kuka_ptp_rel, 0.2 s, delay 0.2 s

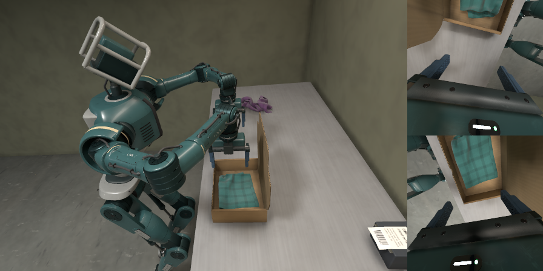R joints 106 38 -97 104 103 -90 -25, 442 -139 224, 0 0 -100, 100 1 0, 110. L joints 93 36 -81 104 94 -100 -22, 439 132 222, 1 1 -100, -100 0 -1, 110. Torso joints 385. Base. Camera 477 -837 828, -14 82 -56, 99 9 -11

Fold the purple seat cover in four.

R: PTP_REL {A1 0.04, A2 -0.13, A3 0.02, A4 0.03, A5 0.01, A6 -0.02, A7 0.15}
L: PTP_REL {A1 0.00, A2 0.14, A3 0.03, A4 0.14, A5 0.02, A6 0.02, A7 0.01}
SET_base({forward 2.8, left 25.3, turn_left 0.08})
